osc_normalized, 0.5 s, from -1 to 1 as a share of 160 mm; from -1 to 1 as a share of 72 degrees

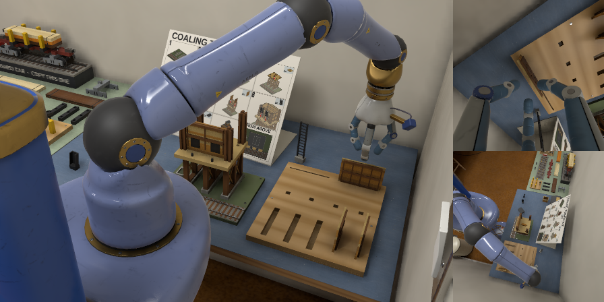R 592 -304 107, 1 0 -100, -51 86 -1, 34, tips 0 -25 147, 22 13 147, -22 12 147. Base. Camera -407 -372 733, 76 33 -56, 41 -91 1

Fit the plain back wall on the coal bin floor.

[-0.015, 0.006, -0.194, 0.007, 0.000, -0.007, 0.52, 0.000, 0.000, 0.000, 0.000, 0.000, 0.000, 0.000, 0.000, 0.000, 0.000, 0.000, 0.000]
